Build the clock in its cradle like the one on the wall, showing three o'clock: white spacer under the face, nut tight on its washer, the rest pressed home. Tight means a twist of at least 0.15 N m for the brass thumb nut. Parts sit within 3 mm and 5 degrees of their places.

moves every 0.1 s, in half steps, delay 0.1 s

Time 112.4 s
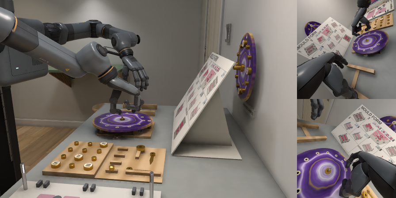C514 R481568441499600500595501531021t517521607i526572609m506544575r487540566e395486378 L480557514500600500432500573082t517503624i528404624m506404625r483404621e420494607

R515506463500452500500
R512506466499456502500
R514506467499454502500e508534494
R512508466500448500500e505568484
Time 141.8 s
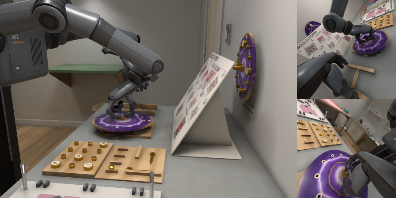C514 R473576456500600500403500477010t517526608i525563609m506544575r487540566e431488427 L480557514500600500432500573082t517503624i528404624m506404625r483404621e420494607

R504500501503614500500t502508497m500500497r500500497
R503502500503614500500t502509497i500491496m500500497r500500497e472492423
R503502500501614498500m500500497r500500497
R503502500501614498500m500500497r500500497
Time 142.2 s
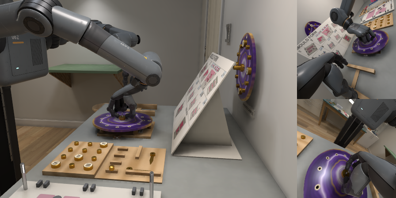C514 R475576456500600500418500557009t517528607i525563608m506544571r487541562e427490413 L480557514500600500432500573082t517503624i528404624m506404625r483404621e420494607

R503502497503612500500m500500497r500500497
R503502497503612500500
R501502496501614498500m500500497r500501498e441460442
R501502496501614498500
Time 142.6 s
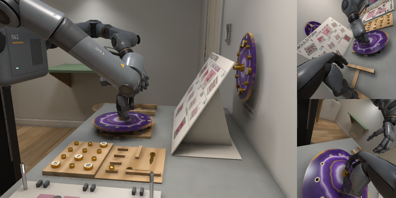C514 R476576455499600500489500599009t517528608i525563609m506544567r487541559e416484396 L480557514500600500432500573082t517503624i528404624m506404625r483404621e420494607

R500502497501614498500
R498502499500612497500m500501498r500501499
R497500500500610497500
R500500500500600497500e509436559
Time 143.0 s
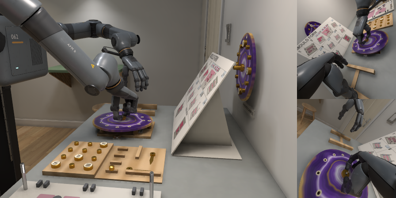C514 R476576454499600500568500573009t516528608i525563609m506544564r487542557e408472393 L480557514500600501432500573082t517503624i528404624m506404625r483404621e421494607

R498500499500588497500e512466543
R498502499498586499500e517494524
R497502503498596499500e525528507
R495502503498606499500e535564495
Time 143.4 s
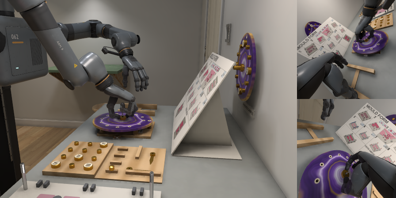C514 R476576454500600502599500511009t516527608i525562609m506545563r486542557e411464402 L480557514500600500432500573082t517503624i528404624m506404625r483404621e421494607

R493502505497610500500e547564518
R495504506497612500500e555542553
R494502508497612500500e553530571
R495502509498612499500e546530571
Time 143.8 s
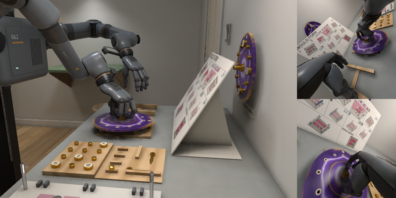C514 R475576454500600501575500434009t515528608i525562609m506545563r486542557e419474406 L480557514500600501432500573082t517503624i528404624m506404625r483404621e421494607

R495502509498612499500e538530567
R495502509500598500500e529522560
R497502507499556502500e517512537
hold
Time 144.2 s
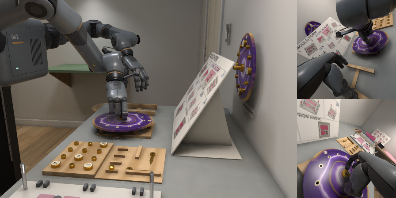C514 R474576455501600501504501400009t516528608i525563609m506545563r486542557e427480419 L480557514500600501432500573082t517503624i528404624m506404625r483404621e420494607

hold
hold
R500502503500494500500t501506498i499494497
R502502501500488500500t500501500i500498500
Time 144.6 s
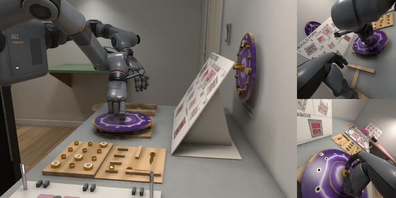C514 R474576455500600500496500400009t517528608i525563609m506545563r486542557e428480421 L480557514500600501432500573082t517503624i528404624m506404625r483404621e420494607

R501500498502472501500t500499500i500501500
R503500497500452503500t500498500i500502500
R504500495499424502500t500497500i500502500e478474467
R505500494500400500500i500502500
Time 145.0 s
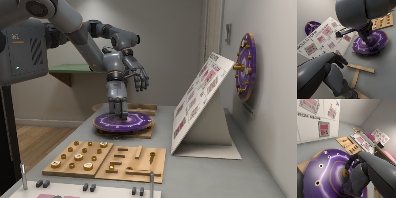C514 R474576455500600500516500401011t517527608i526564609m506545563r486542557e426479418 L480557514500600500432500573082t517503624i528404624m506404625r483404621e420494607

R504500495500388500500e458470435
R503500497502386501500
R502500501502386501500e445502412
R503500503502384501500
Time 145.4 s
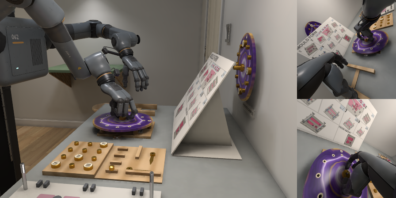C514 R475576454500600500582500443014t517525608i526566609m506545563r486542557e418473405 L480557514500600500432500573082t517503624i528404624m506404625r483404621e420494607

R504500501502384501500e445500437
R504500501500386500500
R502498504500386500500
R502498504502386501500i500501500m500500502r500499502
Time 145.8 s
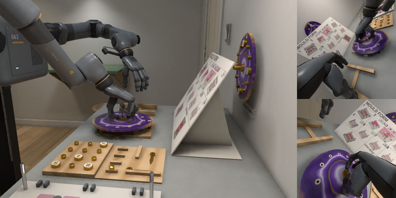C514 R476576454500600499597500526014t517525608i526566609m506545563r486542557e407473392 L480557514500600500432500573082t517503624i528404624m506404625r483404621e421494607

R503498505502384501500e528466551
R505496507502384501500r500500501e541490554
R502498507500386503500e545530534
R498500506500386503500t500501500m500499501r500500501e544566513
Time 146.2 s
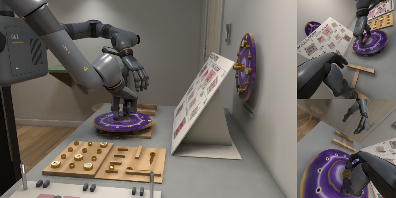C514 R476576456501600500543500591015t517524608i526567609m506545565r487542558e412469399 L480557514500600500432500573082t517503624i528404624m506404625r483404621e420494607

R498500506500384503500e545588511
R497502503499386502500t499502499e549580532
R497502503499386502500e550566553
R498500506499386502500t499502499
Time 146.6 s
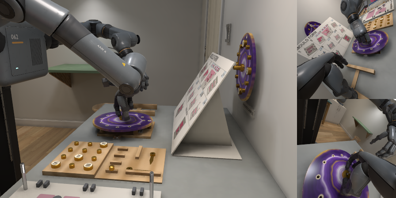C514 R475576456501600500459500591014t517524608i526567609m506544566r487542559e421484403 L480557514500600501432500573082t517503624i528404624m506404625r483404621e421494607

R496498505499386502500
R495498503499384502500
R496498502499384502500t500502500
R496498502496386502500
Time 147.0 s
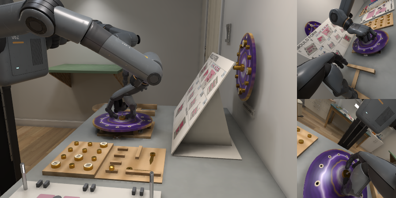C514 R474576456501600501404500528014t517525607i526567609m506544566r487542559e430491419 L480557514500600501432500573082t517503624i528404624m506404625r483404621e420494607

R496498499497386500500
R496498499497392500500e500460544
R497500500499432502500t500501500
hold
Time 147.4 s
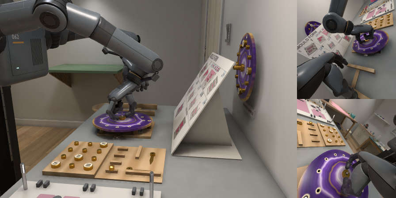C514 R473576456500600500415500447013t517526607i526567609m506544566r487542559e431486430 L480557514500600500432500573082t517503624i528404624m506404625r483404621e420494607

R502500501500496500500t500499500
hold
R500500500498502499500t501502500i500497500m500500509r500499507
R500498500498508499500t501504500i500495500
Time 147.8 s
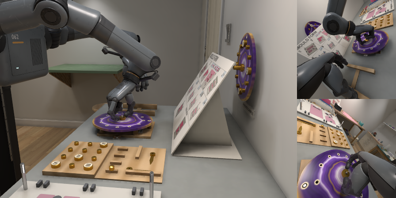C514 R473576456500600500421500439013t517526607i526567609m506544566r487542559e431485431 L480557514500600500432500573082t517503624i528404624m506404625r483404621e420494607

R500498500500518500500i499495500r500499506
R501500498501534498500t500499500i500499500
R500502500501552498500t501501499i500498498m500500499r500500499
R502502501503578500500t501504498i500496497m500500497r500500497
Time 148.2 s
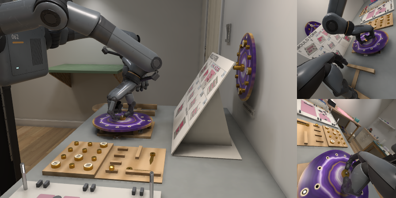C514 R473576456500600500413500451010t517527608i525564610m506544575r487540567e431486430 L480557514500600500432500573082t517503624i528404624m506404625r483404621e420494607

R503500503503600500500t501507498i499495498
R504500501500610500500t501506498m500500497r500500497e487516443
R503500500500614500500t501507498m500500497r500500497
R503502500501614498500i500494498m500500497r500500497e471490422
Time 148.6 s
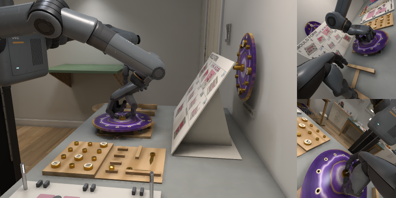C514 R474576456500600500402500518009t516527608i525563609m506544572r487540563e430491421 L480557514500600500432500573082t517503624i528404624m506404625r483404621e420494607

R503502500503612497500m500500497r500500497
R504502498501612498500m500500497r500500497
R504502498503614500500
R503502497504614498500m500500497r500501498e440464428
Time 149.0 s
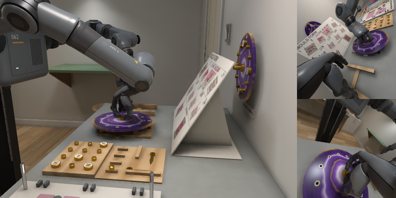C514 R475576456500600499449501586009t516527608i525563609m506544568r487540559e423488404 L480557514500600500432500573082t517503624i528404624m506404625r483404621e420494607

R501502496503612497500
R501502496501612498500
R500502497501614498500m500501498r500501499
R498502499500614497500
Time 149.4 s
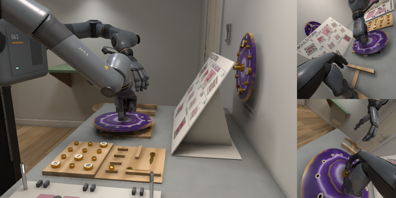C514 R476576455500600500531500595009t516527608i525563609m506544565r487541558e411480392 L480557514500600500432500573082t517503624i528404624m506404625r483404621e420494607

R499500502501610498500
R500500500501600498500e512434561
R498500499498590499500e513462547
R498502499496590499500e517494527
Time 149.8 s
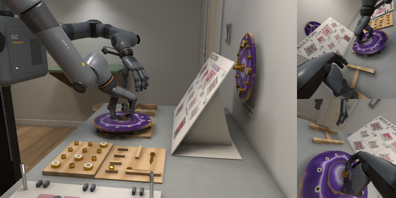C514 R476576455500600502591499542010t515527608i525562609m506545563r487542557e409465399 L480557514500600501432500573082t517503624i528404624m506404625r483404621e421494607

R497502500496598499500t504508497r500501499e526532509
R496502502498608499500e537564496
R493502505497612500500e549562522
R495502506497612500500e554540554
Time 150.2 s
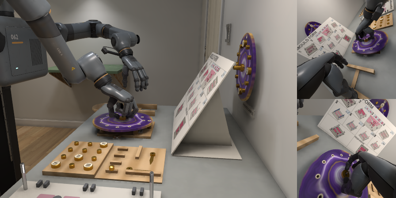C514 R475576454500600502595500469010t516527608i525562609m506545563r486543556e414470401 L480557514500600501432500573082t517503624i528404624m506404625r483404621e420494607

R495502509497612500500e553530571
R495502509498612499500e546530571
R497502507498612499500e538532567
R497502507497594500500e527522558
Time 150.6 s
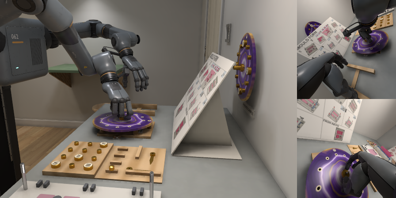C514 R474576454501600501539501408010t517528608i525563609m506545563r486543556e424478413 L480557514500600500432500573082t517503624i528404624m506404625r483404621e420494607

R498502506499550502500e515510535
hold
hold
hold
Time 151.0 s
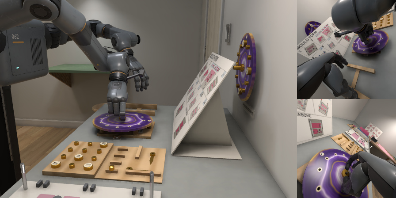C514 R474576455500600500496500400010t517528608i525564609m506545563r486543556e428480421 L480557514500600500432500573082t517503624i528404624m506404625r483404621e420494607

R500502503500496500500t501504498i500496498
R500502500500488500500t500501500i500499500
R501502498499472502500t500499500i500501500
R503500497499452502500t500498500i500502500
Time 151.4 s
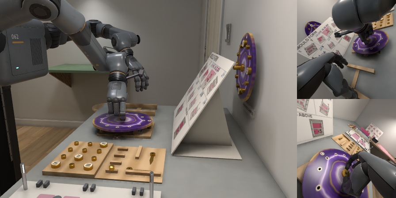C514 R474576455500600500499500400010t518528608i525564609m506545563r486543556e428480420 L480557514500600500432500573082t517503624i528404624m506404625r483404621e420494607

R505500494502422501500t500497500i500502500
R503500493502398501500i500502500e466468444
R502498494500388503500e458468438
R503498497500386503500
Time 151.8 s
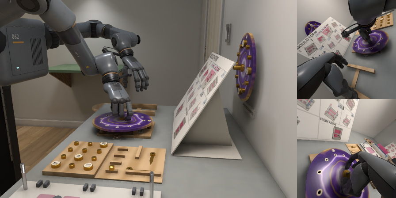C514 R475576454500600500552500414014t518525608i526566609m506545563r486543556e423475412 L480557514500600500432500573082t517503624i528404624m506404625r483404621e420494607

R504500501502384501500e444504413
R503502503503384500500
R503500503503384500500t500501500m500500501r500500501e445498437
R503500503500384500500
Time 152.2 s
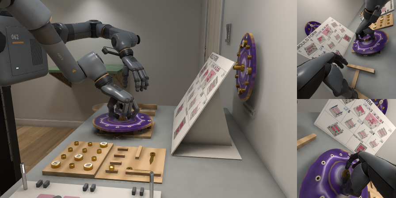C514 R476576454499600500599501484015t518524608i526567609m506545563r486543556e412474396 L480557514500600500432500573082t517503624i528404624m506404625r483404621e420494607

R503498503500384500500
R505498504502384501500m500499502r500499502
R503498505502386501500m500499503r500499503e528470551
R505496507502386501500t499501500r500499502e541498548
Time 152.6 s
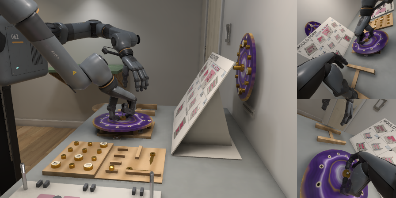C514 R476576455500600500576500565014t518525608i526567609m506545565r486543557e408470394 L480557514500600500432500573082t517503624i528404624m506404625r483404621e421494607

R501498508502384501500e543536527
R498500506500384503500e544572510
R497502503499384502500e545586514
R499502502499392502500e548574533
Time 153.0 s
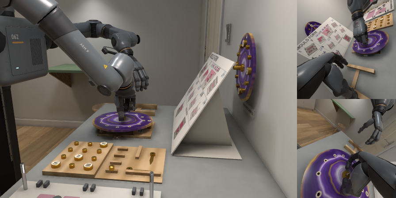C514 R476576456501600500499500600015t518524608i526567609m506544567r487542559e416476400 L480557514500600500432500573082t517503624i528404624m506404625r483404621e420494607

R499500504500434503500t499502499
R501498506499476502500t500502499
hold
R499498502500500500500
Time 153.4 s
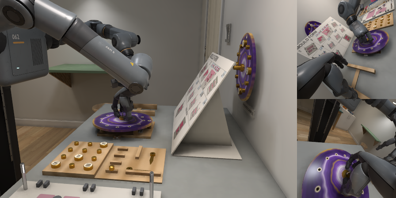C514 R475576456500600500450500587014t517525608i526567609m506544567r487542559e423486405 L481557514500600500432500573082t517503624i528404624m506404625r483404621e420494607

Rt500501500i500497500m500500508r500499507
R503500503i499495500
R503498503i499495500r500499506
R502498501500502500500i499495500
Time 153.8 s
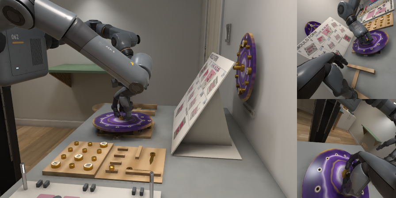C514 R475576456500600500450500586012t517525608i526564609m506543573r487541565e423486405 L480557514500600500432500573082t517503624i528404624m506404625r483404621e420494607

R500498500500506500500i500499500
R501500498500514500500t501506498i500495497m500500499r500500499
R501500498500526500500t501512496i499491494m500500497r500500497
R501500498500542500500t502515494i499487492
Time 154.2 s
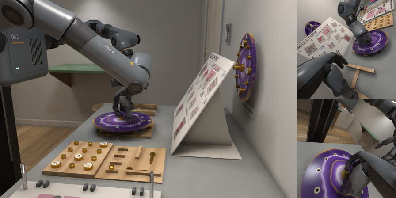C514 R476576456500600500455500589010t517526608i525561609m506544575r487540567e422486404 L480557514500600500432500573082t517503624i528404624m506404625r483404621e420494607

R501500498501556498500m500500497r500500497
R501500498501562498500t503515494i499486492m500500497r500500497
R501500498500562500500m500500497r500500497
R501500498500562500500m500500497r500500497
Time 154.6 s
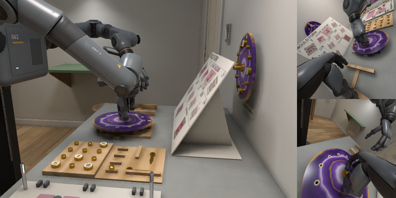C514 R476576456500600500492500600009t516527608i525562609m506544571r487540563e416482397 L480557514500600500432500573082t517503624i528404624m506404625r483404621e420494607

R501500498501562498500
R500500500501562498500m500500497r500501497
R500500500500564500500
R500500500500564500500m500500497r500501498
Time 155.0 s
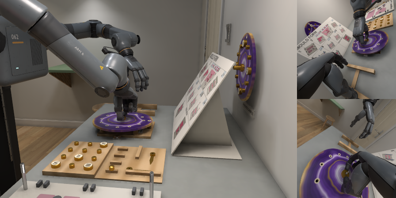C514 R476576455500600500538500592009t516528608i525562609m506544567r487541559e410478392 L480557514500600500432500573082t517503624i528404624m506404625r483404621e421494607

R500500500500562497500
R500500500500562497500
R500500500500558500500m500501499r500501499
R500500500500536500500
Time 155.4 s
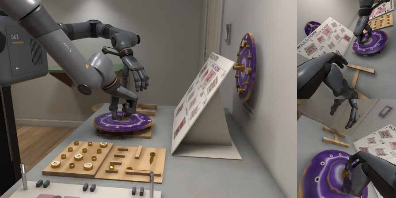C514 R476576455500600500577500564009t516528608i525562609m506544564r487542557e408469395 L480557514500600501432500573082t517503624i528404624m506404625r483404621e421494607

R502500501498512499500
hold
hold
R500500503500514500500
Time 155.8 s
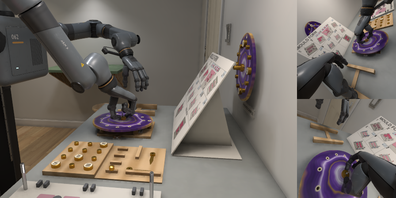C514 R476576454500600500586500550009t516528608i525562609m506545564r486542557e409466398 L480557514500600500432500573082t517503624i528404624m506404625r483404621e420494607

R500500503500530500500
R500500503500536500500e508486522
R500500503498536499500
R499500502498536499500e509494518
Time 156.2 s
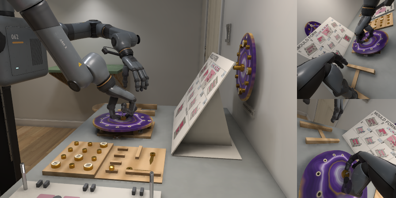C514 R476576454500600501594500534009t515528608i525562610m506545564r486542557e410463401 L480557514500600500432500573082t517503624i528404624m506404625r483404621e420494607

R499500502498534499500e507500511
R500500503500522500500
hold
hold
